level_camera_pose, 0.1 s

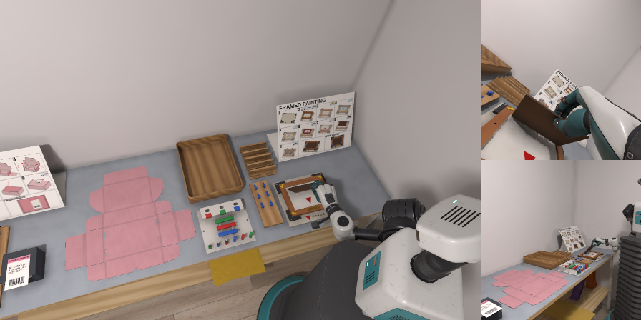R 395 1166 676, -16 70 69, -24 -71 66, 0, tips 15 39 124, 24 54 125, 5 53 126, -10 43 56, -22 42 50. Base. Camera 1292, 5 82 57, 100 -6 0
R599792419484570569476429566000t500500500i500500500m500500500r500500500l500500500 B500500500

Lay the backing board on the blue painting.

R598792419484570569476429566000t500514495i498493497m500493496l501500501
